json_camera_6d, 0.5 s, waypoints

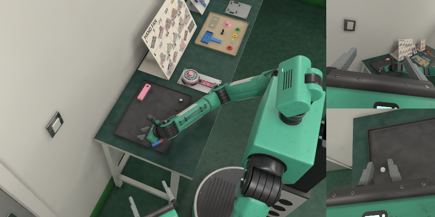R -109 130 1655, -67 15 73, 37 -78 50, 34. L -50 282 1068, -41 -73 55, 90 -41 13, 110. Base. Camera 1526, 1 -54 -84
{"right": {"position": [-0.109, 0.130, 1.655], "rotation": [-0.641, -0.606, -0.470, 0.372, -0.782, 0.500], "gripper": 0.034}, "left": {"position": [-0.050, 0.282, 1.068], "rotation": [-0.133, -0.547, -0.827, 0.903, -0.411, 0.126], "gripper": 0.110}, "base": [0.000, 0.000, 0.000]}

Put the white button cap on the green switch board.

{"right": {"position": [-0.110, 0.151, 1.688], "rotation": [-0.644, -0.601, -0.473, 0.364, -0.785, 0.501], "gripper": 0.034}, "left": {"position": [-0.050, 0.282, 1.068], "rotation": [-0.132, -0.547, -0.827, 0.903, -0.410, 0.127], "gripper": 0.110}, "base": [0.000, 0.000, 0.000]}
